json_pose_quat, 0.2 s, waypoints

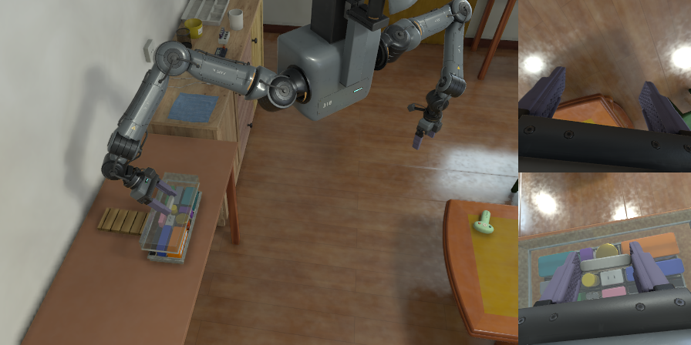R 50 -667 822, 45 51 -73, 75 -66 0, 61. L 187 398 627, 0 0 -100, -14 99 0, 94. Base. Camera 988 -910 1974, -57 35 -74, 55 84 -2
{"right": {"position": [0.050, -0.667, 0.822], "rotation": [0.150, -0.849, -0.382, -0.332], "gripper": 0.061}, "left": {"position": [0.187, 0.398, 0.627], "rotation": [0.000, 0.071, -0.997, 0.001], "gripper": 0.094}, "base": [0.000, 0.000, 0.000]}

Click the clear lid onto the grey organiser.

{"right": {"position": [0.046, -0.660, 0.815], "rotation": [0.154, -0.845, -0.389, -0.333], "gripper": 0.051}}
